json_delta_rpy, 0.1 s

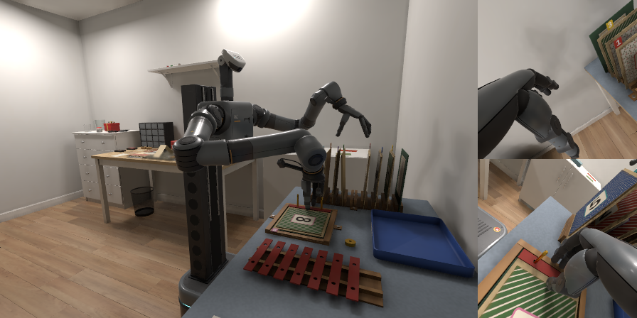R 494 -239 32, -2 -1 -100, 0 100 -1, 26, tips 16 26 123, 25 68 125, 6 68 124, -13 40 63. L 598 154 233, 0 0 -100, -100 0 0, 96, tips 17 13 122, 29 -106 123, 6 -107 125, -18 -107 121. Base. Camera 655 -1051 348, -46 87 -19, 89 46 -3

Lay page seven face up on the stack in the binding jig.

{"right": {"ring": {"ring_x": 0.3, "ring_y": 0.0, "ring_z": 2.0}}}
